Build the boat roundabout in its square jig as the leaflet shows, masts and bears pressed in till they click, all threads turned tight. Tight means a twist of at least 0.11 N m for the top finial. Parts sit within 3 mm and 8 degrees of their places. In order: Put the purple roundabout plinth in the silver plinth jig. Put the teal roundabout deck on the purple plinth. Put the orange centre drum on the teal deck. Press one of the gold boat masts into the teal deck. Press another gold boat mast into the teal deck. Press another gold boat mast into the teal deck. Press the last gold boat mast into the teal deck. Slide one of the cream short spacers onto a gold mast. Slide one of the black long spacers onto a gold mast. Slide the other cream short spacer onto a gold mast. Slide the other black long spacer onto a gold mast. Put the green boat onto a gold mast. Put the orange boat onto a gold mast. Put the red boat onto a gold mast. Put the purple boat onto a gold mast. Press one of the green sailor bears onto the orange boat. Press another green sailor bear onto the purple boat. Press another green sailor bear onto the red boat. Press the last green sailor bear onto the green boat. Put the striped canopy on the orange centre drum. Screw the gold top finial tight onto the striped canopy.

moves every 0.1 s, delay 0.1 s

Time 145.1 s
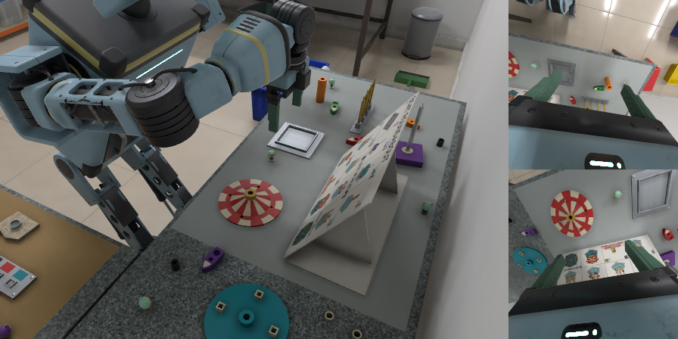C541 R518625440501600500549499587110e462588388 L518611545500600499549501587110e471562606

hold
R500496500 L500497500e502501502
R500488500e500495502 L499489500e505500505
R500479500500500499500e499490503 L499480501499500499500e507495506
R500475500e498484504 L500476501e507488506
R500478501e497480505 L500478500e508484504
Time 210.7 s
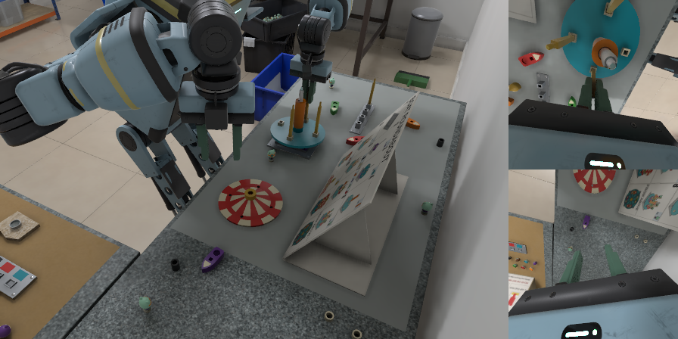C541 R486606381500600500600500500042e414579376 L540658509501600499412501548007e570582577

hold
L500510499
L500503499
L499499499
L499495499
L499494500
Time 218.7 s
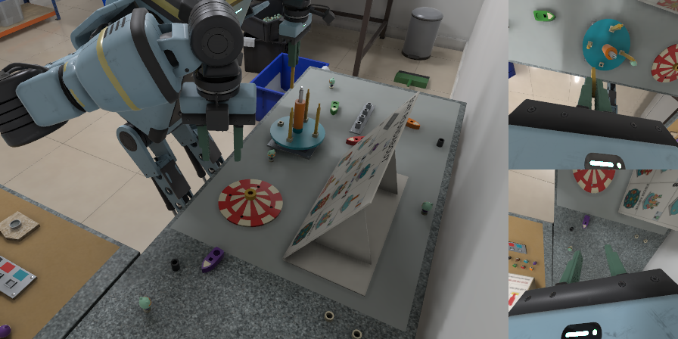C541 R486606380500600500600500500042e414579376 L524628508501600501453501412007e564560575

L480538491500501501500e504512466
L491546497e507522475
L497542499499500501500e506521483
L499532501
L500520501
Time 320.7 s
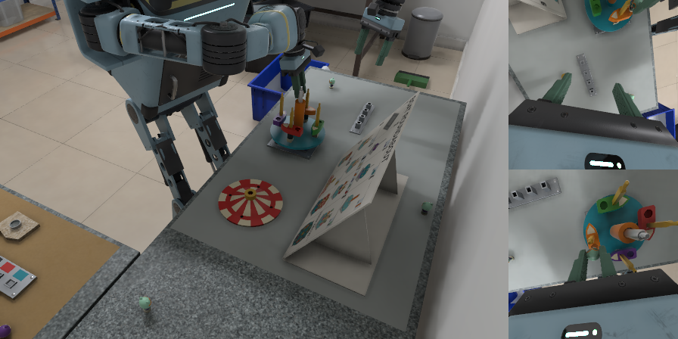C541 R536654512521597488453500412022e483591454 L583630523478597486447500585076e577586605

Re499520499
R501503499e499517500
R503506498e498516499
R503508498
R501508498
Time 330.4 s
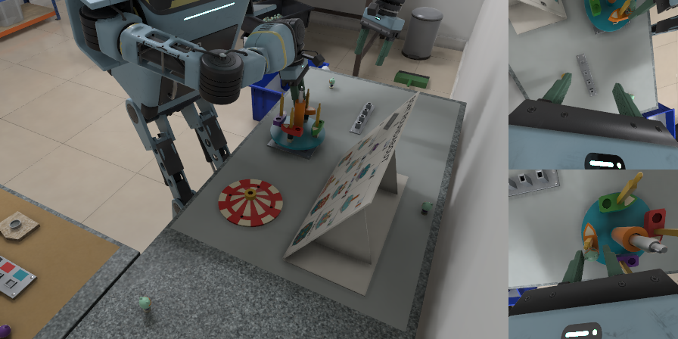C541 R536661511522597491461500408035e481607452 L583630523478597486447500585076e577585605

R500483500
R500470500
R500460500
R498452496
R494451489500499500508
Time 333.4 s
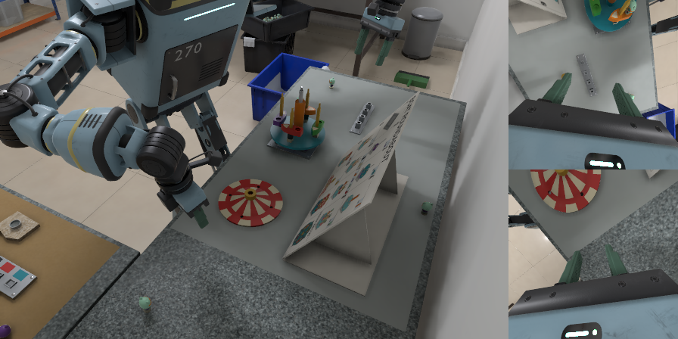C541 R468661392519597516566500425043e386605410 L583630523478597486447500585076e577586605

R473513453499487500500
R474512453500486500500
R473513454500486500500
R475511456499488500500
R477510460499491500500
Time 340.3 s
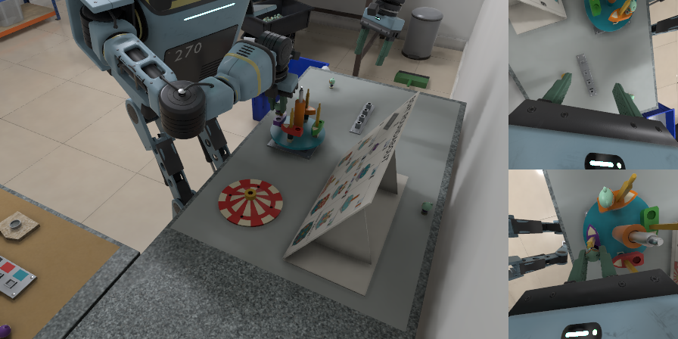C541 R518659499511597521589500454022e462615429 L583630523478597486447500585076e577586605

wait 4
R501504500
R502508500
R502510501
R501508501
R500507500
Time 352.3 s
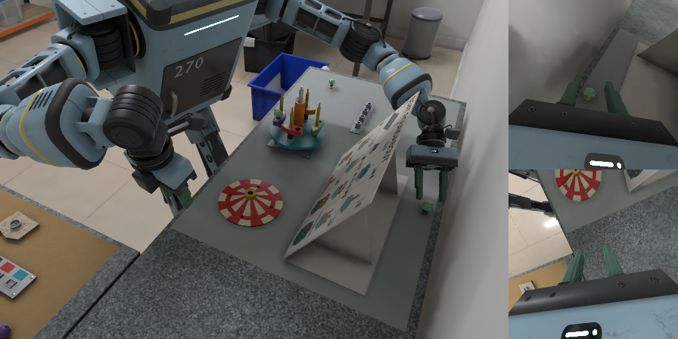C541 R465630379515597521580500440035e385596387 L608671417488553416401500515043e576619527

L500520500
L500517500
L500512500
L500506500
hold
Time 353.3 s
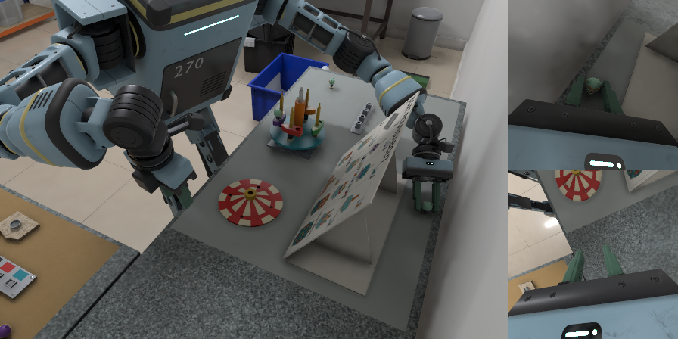C541 R465630379515597521580500440035e385596387 L608680418488553416401500515025e572625523

L500499501
L501494502
L501491506e509491511
L503491518500501500500
L505494531500503500500
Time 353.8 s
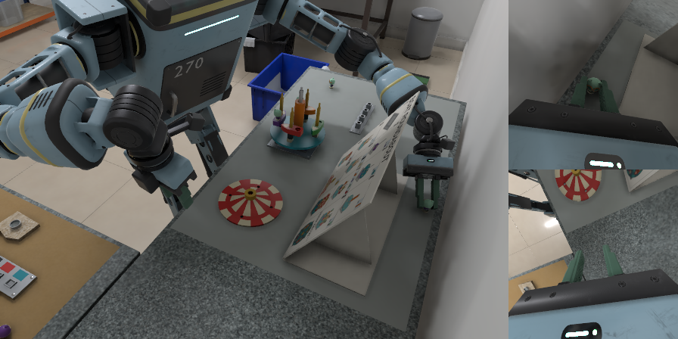C541 R465630379515597521580500440035e385596387 L608678419488553416401500515023e574624526

L507494542500506500500
L506494548500507500500
L507493550500507501500
L507494551500507501500
L507494551500507500500
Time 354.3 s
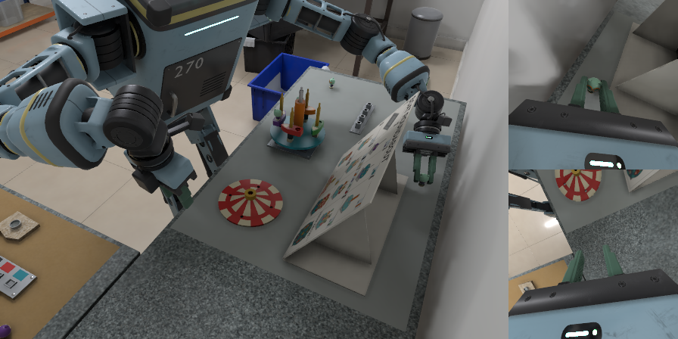C541 R465630379515597521580500440035e385596387 L611675441480553417403500523023e580620546

L507494551500507500500
L507495551500507501500
L507497550500507501500
L507500546500506500500
L506505540500505500500
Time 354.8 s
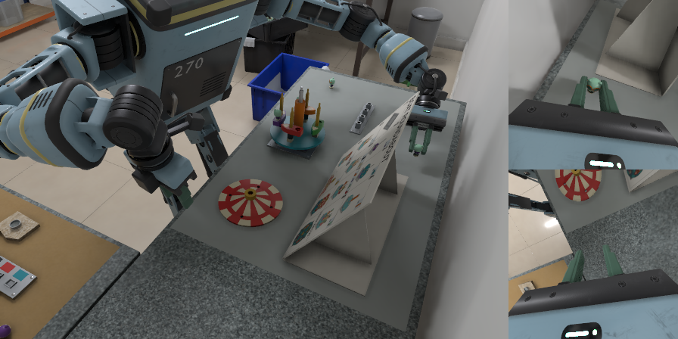C541 R465630379515597521580500440035e385596387 L615672468470553420406500535023e581618565

L504509527500503500500
L502511515
L501507506
hold
hold
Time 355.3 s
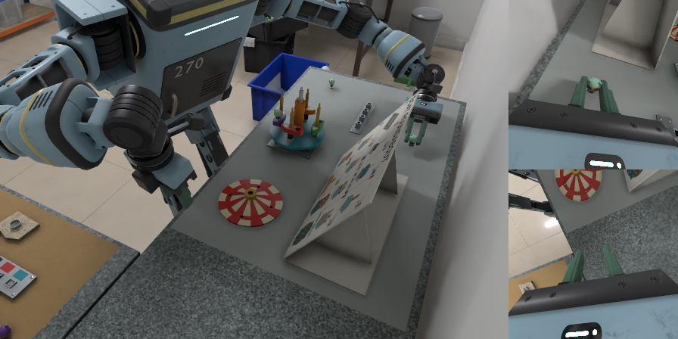C541 R465630379515597521580500440035e385596387 L617676481466553422408500540023e579619570

L500500499
hold
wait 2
L500503500500501500500e501498496
L500507500
L500509500
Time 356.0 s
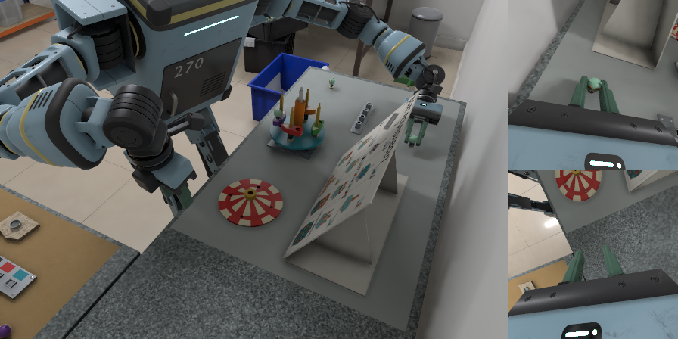C541 R465630379515597521580500440035e385596387 L617676481466553422409501540023e580619569

L500509501501500500500
L500508501
L500507501
L500504500
hold
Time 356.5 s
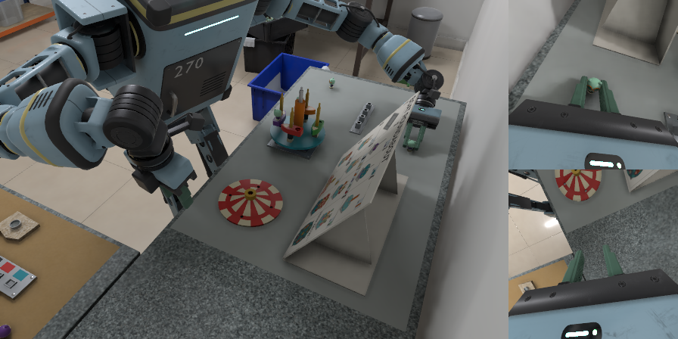C541 R465630379515597521580500440035e385596387 L617681481466553423409500541023e579620567

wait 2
L500501500500501500519
hold
L500500499
hold
L500498500
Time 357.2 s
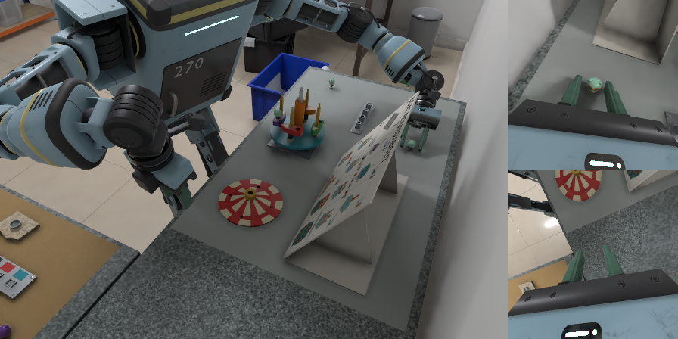C541 R465630379515597521580500440035e385596387 L617681481465553423409500541042e579621566

L500494500501500500500
L500489500504501499500
L499490500511504495500
L499494500519507490500
L499496501525510486500
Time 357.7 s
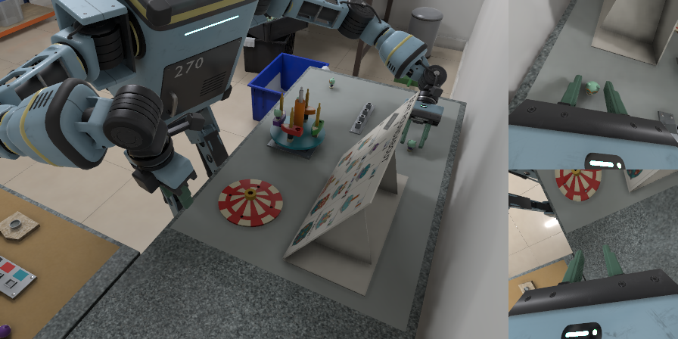C541 R465630379515597521580500440035e385596387 L617677481465560428410500544042e581617567

L500496502528511484500
L501495502528511482500
L503494502528511480500
L504493503525511480500
L503492502522510482503e502479477
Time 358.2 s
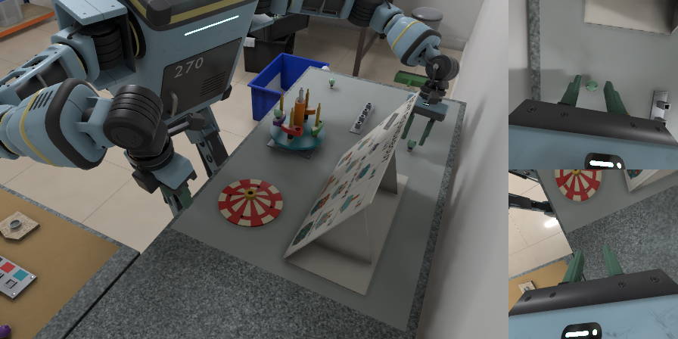C541 R465630379515597521580500440035e385596387 L616675482479594473420500560042e584603558

L502493501516507486500
L502494500511504491500
L501498501506502496500
hold
hold
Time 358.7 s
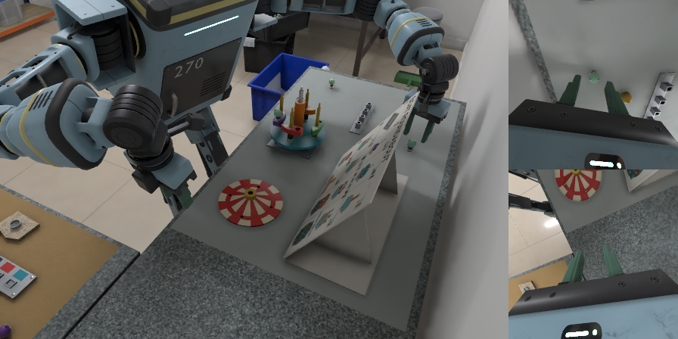C541 R465630379515597521580500440035e385596387 L618672482500600500427499569045e585597549

hold
hold
L499505501
L499511503499500499500
L499518503
L500520501
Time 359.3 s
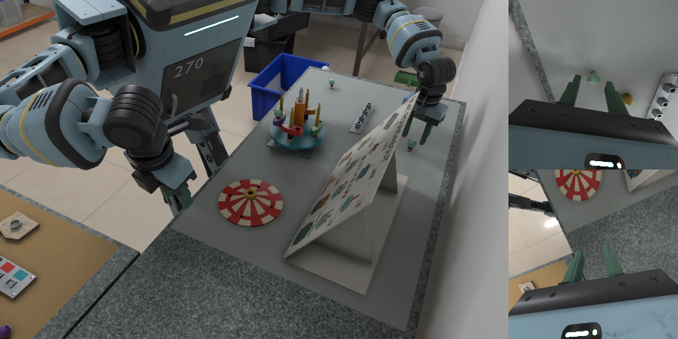C541 R465630379515597521580500440035e385596387 L617675483500600500427500569045e585598550

L500517500
L500511500500501500460
L500505500500501500460
L500502500500500500464
hold
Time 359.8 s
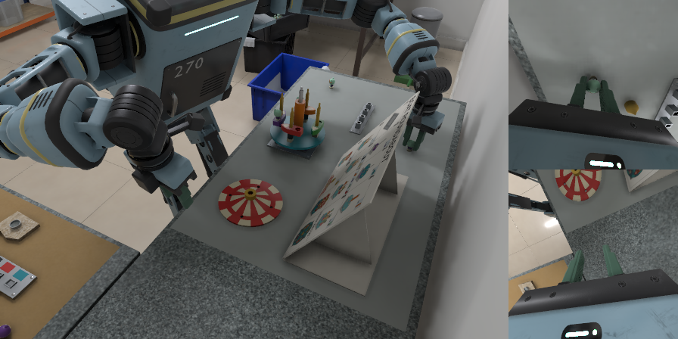C541 R465630379515597521580500440035e385596387 L617682483500600500428500569023e585601549

L500499500
L500493499
L500483499
L500471500
L500460501500498500500
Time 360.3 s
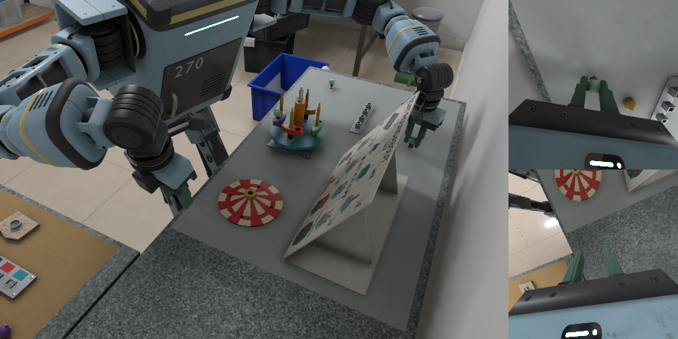C541 R465630379515597521580500440035e385596387 L617677483500600500428500569022e585600549

L499452500500492500500e501477507
L496448499500485500500e500475507
L489448499500479501500e499476509
L479451500500476501500
L467461500500476500500
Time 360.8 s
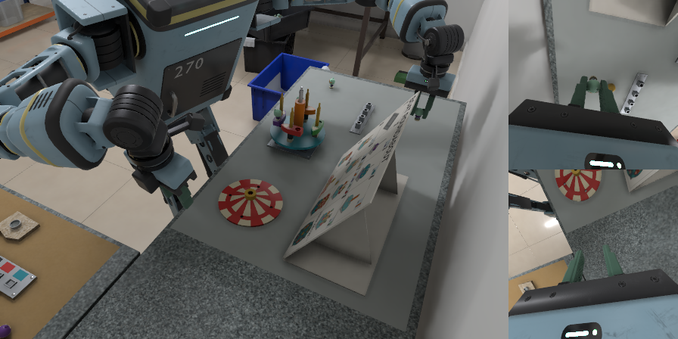C541 R465630379515597521580500440035e385596387 L614651483500600499413500549022e585588554

L457472499500476500500
L449487498500475500500
L446497498500475501500
L445504498500475501500
L446508498500475501500e500497499
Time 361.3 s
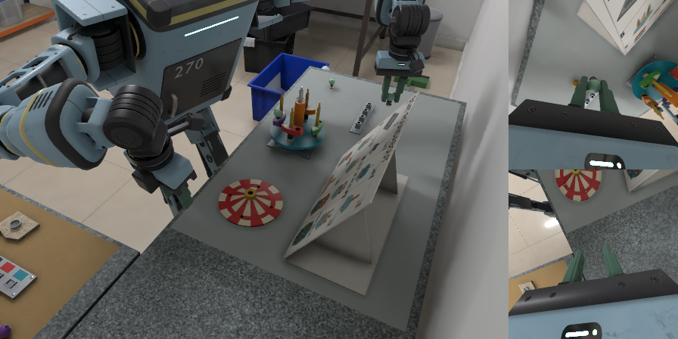C541 R465630379515597521580500440035e385596387 L589641483501600500400501506022e584582560

L445509498499475501500e500496495
L445509498499475500500e500497490
L445508498500476500500e500496484
L446508498500476501500
L445511498500475501500
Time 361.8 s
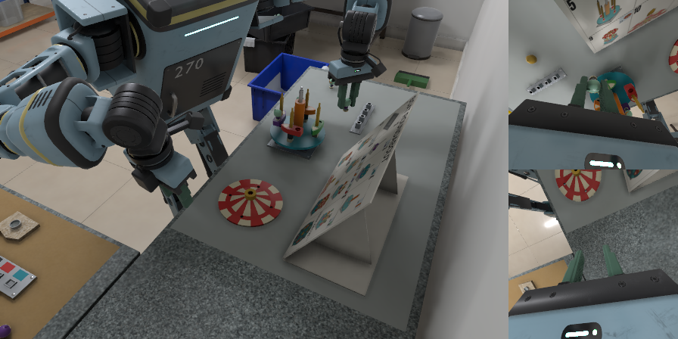C541 R465630379515597521580500440035e385596387 L559645482501600500407501462022e584580556

L447512498500475501500
L451514498500477501500
L457516499500481501500
L471517499499488500500e497503477
L484515499499494500500
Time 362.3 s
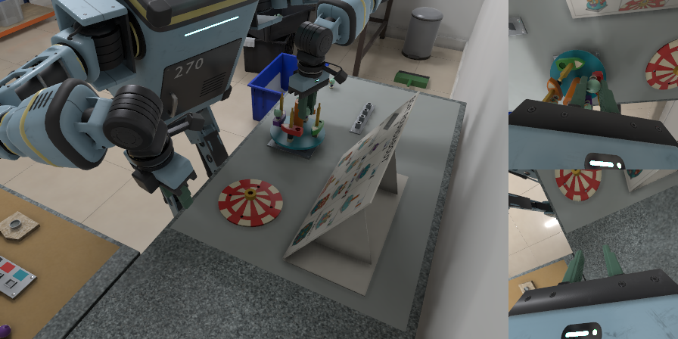C541 R465630379515597521580500440035e385596387 L534653481500600500429500429022e583581540

L494508500
hold
hold
hold
hold
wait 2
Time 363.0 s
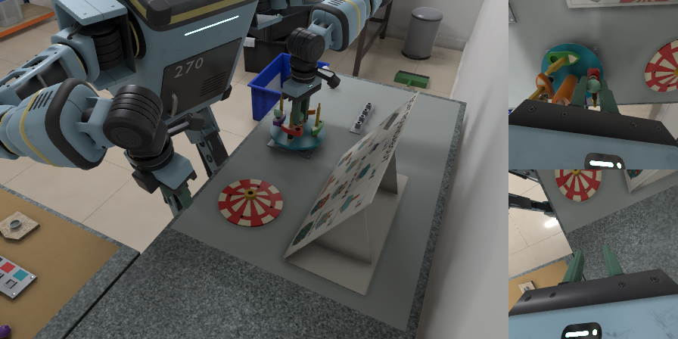C541 R465630379515597521580500440035e385596387 L531656481500600499431500427022e583582536

L499504499
L498508499
L498509499
L499507500
L500507500
L500507500
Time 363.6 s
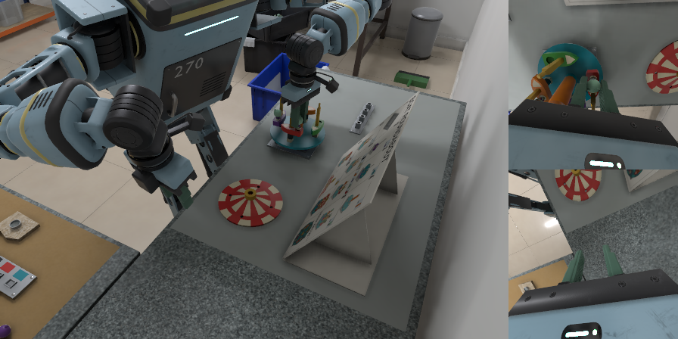C541 R465630379515597521580500440035e385596387 L531659481500600499431500427022e582584535

L500506500502500501500
L500505500504500502500
L500506500504500502500
L501507500503500501500
L501508500503500501500
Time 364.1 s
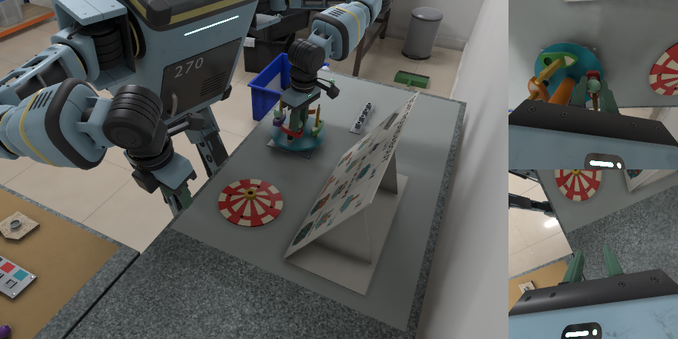C541 R465630379515597521580500440035e385596387 L531662481498600503431501427022e582586533

L500510501503500501500
L500512501502500501500
L501513502502500501500
L501513503
L501513504
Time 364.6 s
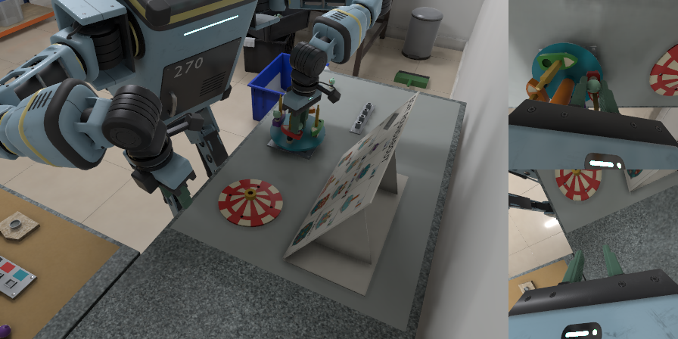C541 R465630379515597521580500440035e385596387 L531663480496600506431502427022e582587532

hold
L501511505
L501505505499500499500
L501499505497500497500
L501494503496499497500
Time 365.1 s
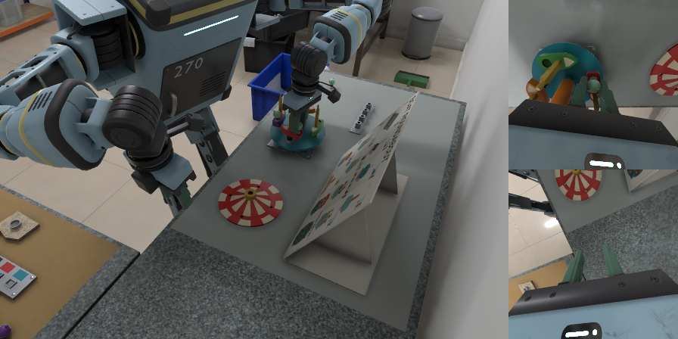C541 R465630379515597521580500440035e385596387 L531663480496600505431501427022e582587533

L501492501496498497500
L501493500497498498500
L501496500498498499500
L501498500
Le499496499
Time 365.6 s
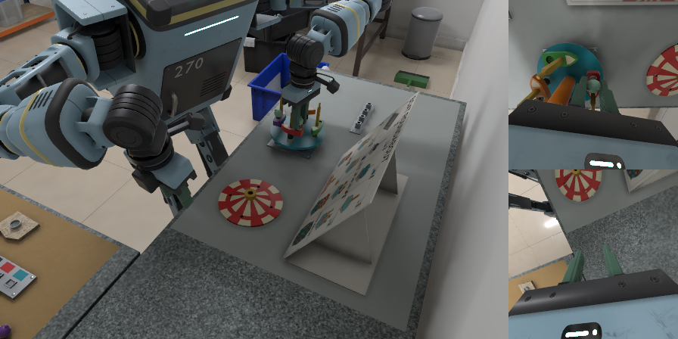C541 R465630379515597521580500440035e385596387 L531660481501600499434500425022e583585535

hold
hold
hold
hold
L500500500500502500500
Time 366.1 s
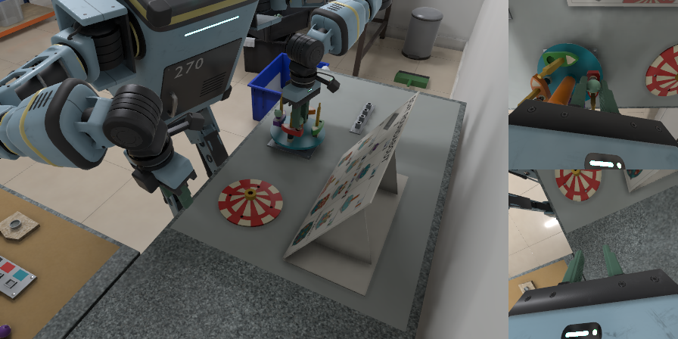C541 R465630379515597521580500440035e385596387 L531659481501600499434500425022e583584535

L499500499500504500500
L499502499500504500500
L499504500
L500506500502500501500
L500507500504500501500
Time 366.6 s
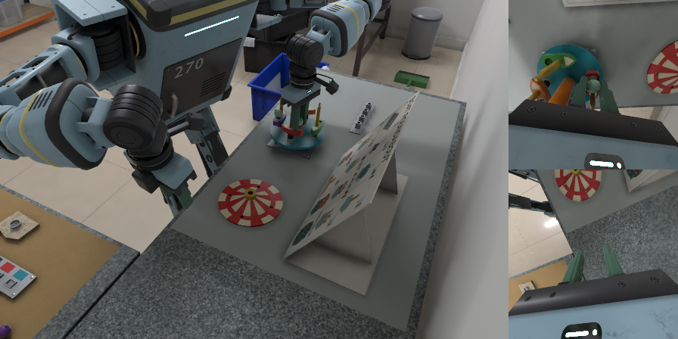C541 R465630379515597521580500440035e385596387 L531660481501600499431500428022e582585535

L500508500504500501500
L500508500503500501500
L500506500502500501500
hold
hold
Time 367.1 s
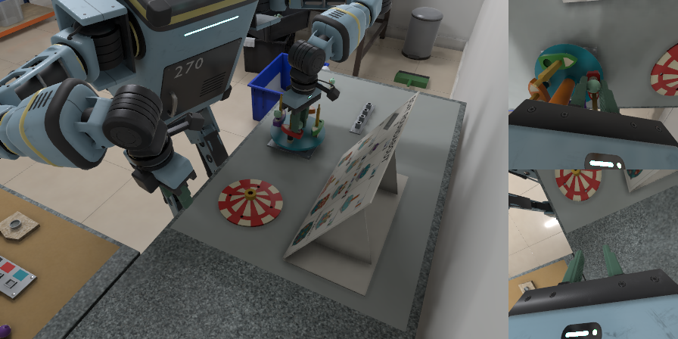C541 R465630379515597521580500440035e385596387 L531662480499600505431502428022e582586532

hold
hold
L501508501501500500500
L501510501502500501500
L501512502
L501514503502500501500
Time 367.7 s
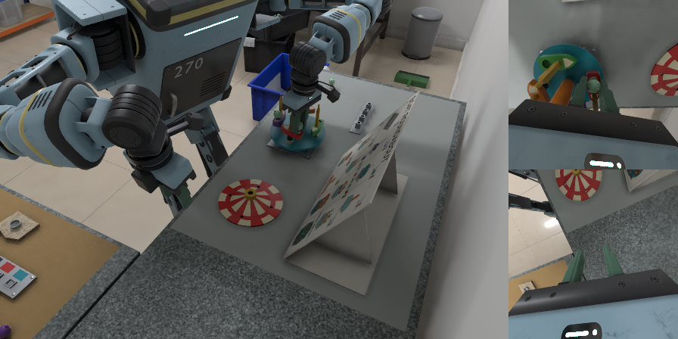C541 R465630379515597521580500440035e385596387 L531663480497600506430502428022e582587532

L501516503503500501500
L501517504503500501500
hold
hold
hold
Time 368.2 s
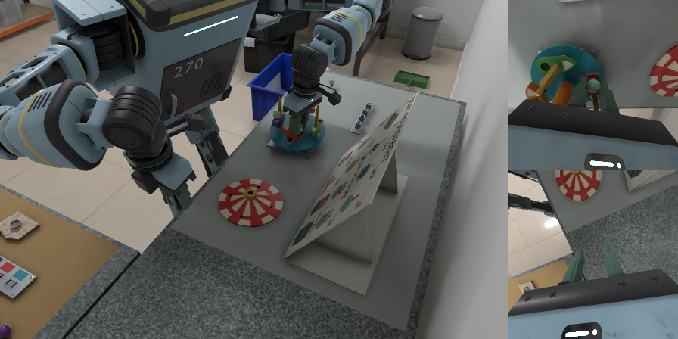C541 R465630379515597521580500440035e385596387 L531663479496600507430502428022e582588531

L500514507
L500507507499500499500
L500499507497500497500
L500495506496500497500
L499492503496500498500
L500492501497498499500e500492505
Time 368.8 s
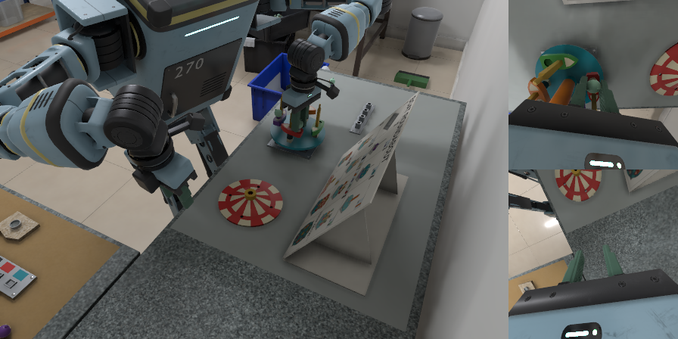C541 R465630379515597521580500440035e385596387 L531662481500600501430501428022e582587534

L501494499499497500500
hold
L500499499
hold
hold
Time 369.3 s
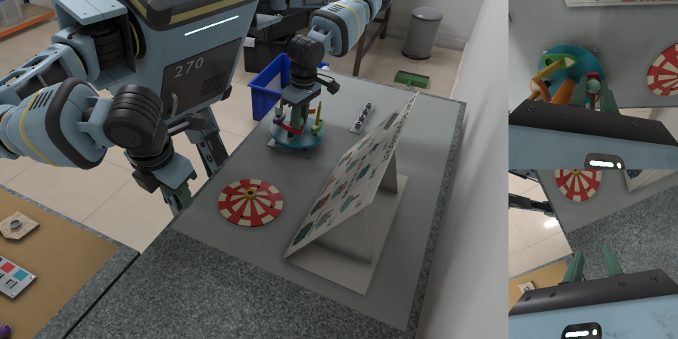C541 R465630379515597521580500440035e385596387 L532660481501600500432500427022e582585535

hold
L499503499
L498507500
hold
L500503501500500500513
hold
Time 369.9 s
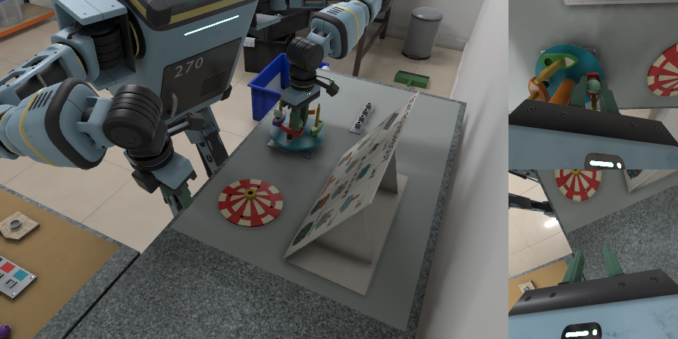C541 R465630379515597521580500440035e384596387 L531661481500600499432500426022e582586534

hold
L500500500
L500499500
L500493500
L500485500
L500475500
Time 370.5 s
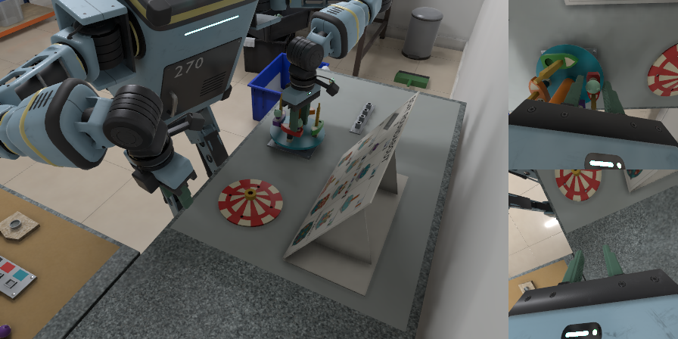C541 R465630379515597521580500440035e385596387 L531661481500600499432500426035e583585535

L500466499
L500457499e497473507
L500453500
L500454500
L500459500
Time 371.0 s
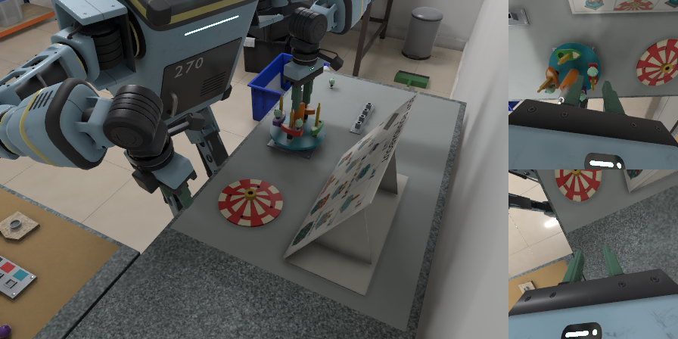C541 R465630379515597521580500440035e385596387 L531641481501600499432500426035e581574538

L501469499
L501481499
L500491500
hold
L500500500
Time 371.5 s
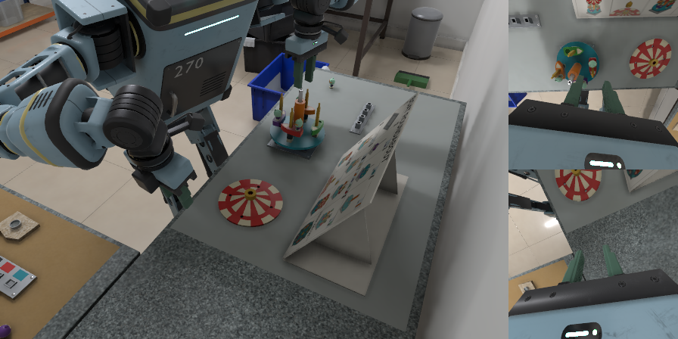C541 R465630379515597521580500440035e385596387 L531627481500600499432500427035e580568541

hold
B499501501
B496504510
B490509525
B484515543
B478521556
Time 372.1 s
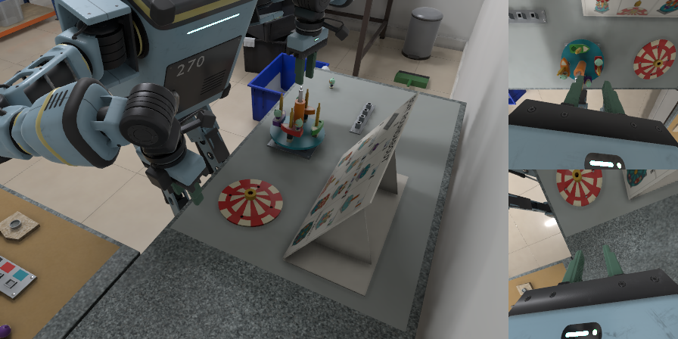C541 R472630383514597522583501444035e389596387 L533627488500600500436500423035e579568547

B475523563
B474523564
B477521559
B481517548
B488512532
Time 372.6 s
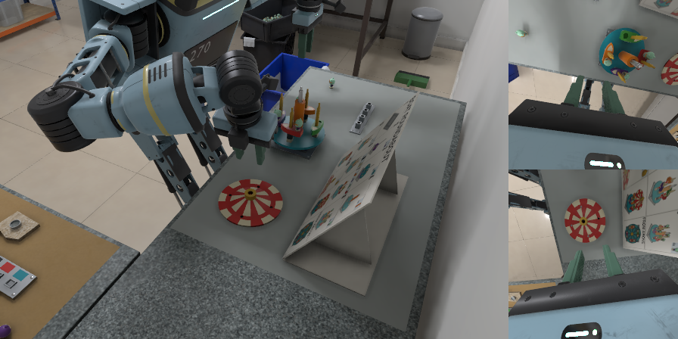C541 R500630410509597524593500463035e418596395 L536627526501600499455500411035e568568593

B495505514
hold
hold
hold
hold
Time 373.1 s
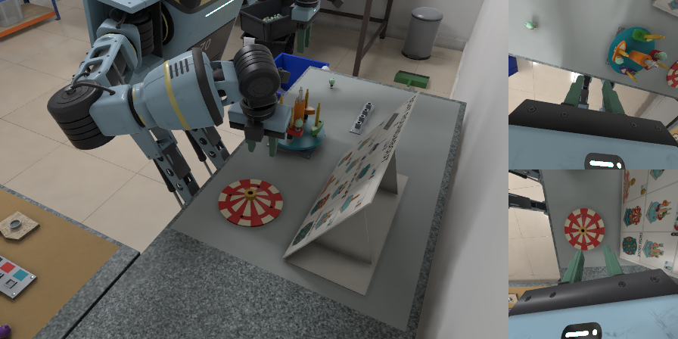C541 R505630415508597525594500467035e425596398 L536627532501600500458500409035e564568604

hold
hold
hold
hold
hold
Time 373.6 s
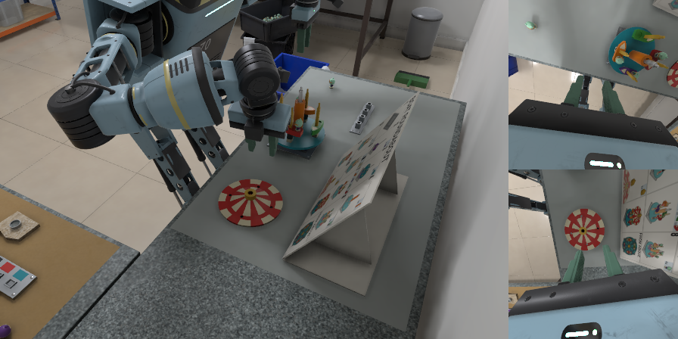C541 R505630415508597525594500467035e425596398 L536627532501600500458500409035e564568604

L504504505500505500500
L508508509500511499500
L511511512499519499500
L512512514499526499508
L513514516498531498500
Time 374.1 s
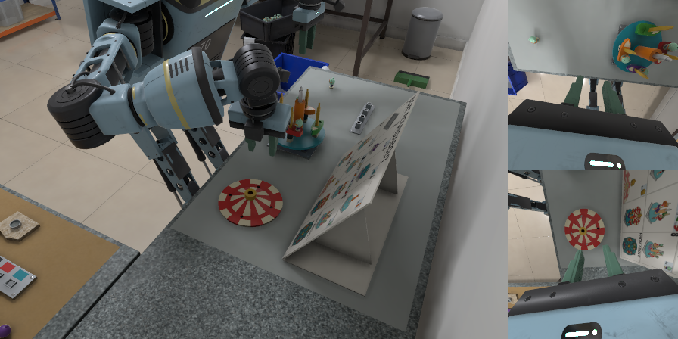C541 R505630415508597525594500467035e425596398 L539630536501600498440500420038e564571609

L514514516498534498500
L514514516498535498500e495515527
L514514516498535498500e493513527
L513515516498535499500e492514526
L513514516498535500500e491514526
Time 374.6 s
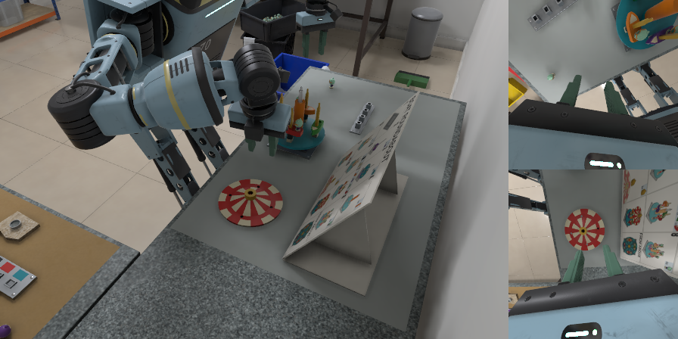C541 R505630415508597525594500467035e425596398 L547638545502600493404500471043e562580623

L513515516498535500500e490513526
L513515516497535500500
L513515516497535500500
L513515517498535501500
L513514517498535501500
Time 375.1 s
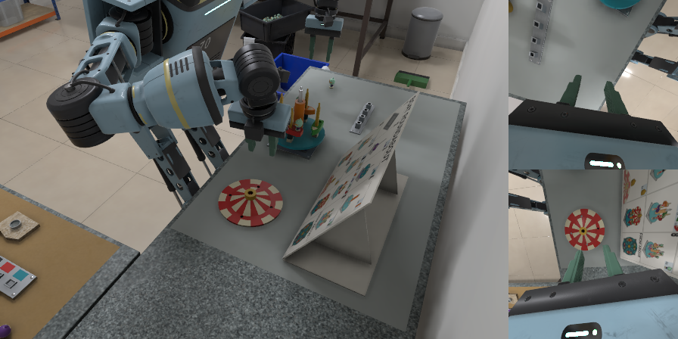C541 R505630415508597525594500467035e425595398 L554646553496599489406500534043e556587636

L512514517498536501500
L512514517498536501500
L512515518498535502500
L512515518499535502500e497503505
L512515517499535502500e499501502
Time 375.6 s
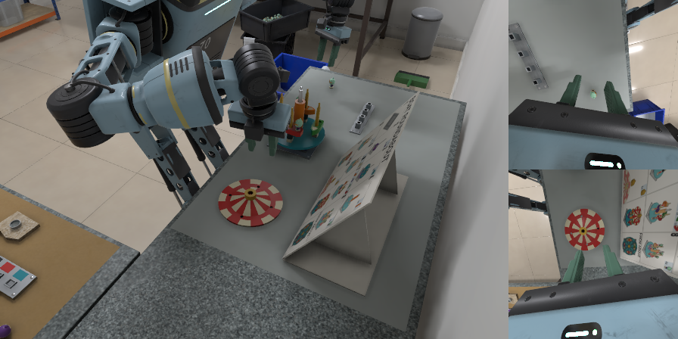C541 R505630415508597525594500467035e425595398 L560654563486599491446500584043e552592643

L513515517499535502500
L512515517500535503500
L511517518501536503500
L512517517500535503500
L511518516500532502500
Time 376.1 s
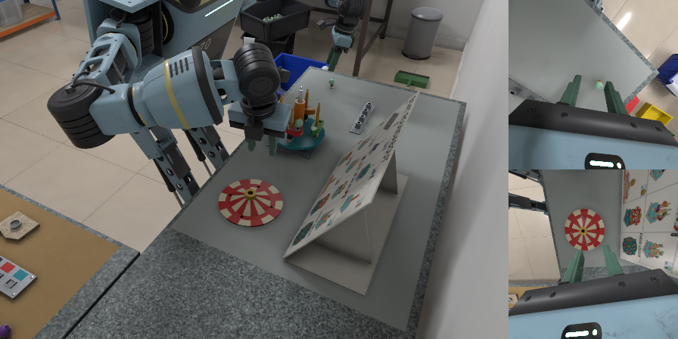C541 R505630415508597525594500467035e425596398 L567662572478598502509500600043e552594642

L510518513501529502500
L507517510501521501500
L505515506500512500500
L502509503500505500500e501499499
hold
